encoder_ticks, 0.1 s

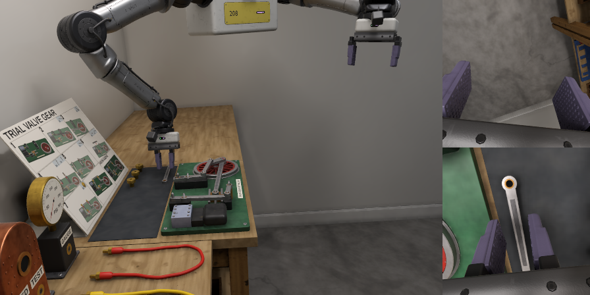R joints 32 73 -118 121 -8 -56 -41, 125 -399 44, 21 -15 -97, -59 -81 0, 29. L joints 71 15 -72 82 -107 91 -7, 572 6 344, 2 -15 -99, -94 -35 3, 94. Torso joints 746. Base. Camera 1132 -890 450, -78 55 -31, 59 80 -6
2408,2877,701,3425,1956,1407,1578,29,2857,2222,1225,2982,827,3083,1972,94,746,0,0,2048

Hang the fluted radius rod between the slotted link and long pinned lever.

2397,2852,706,3385,1952,1423,1590,29,2857,2222,1225,2982,827,3083,1972,94,746,0,0,2048
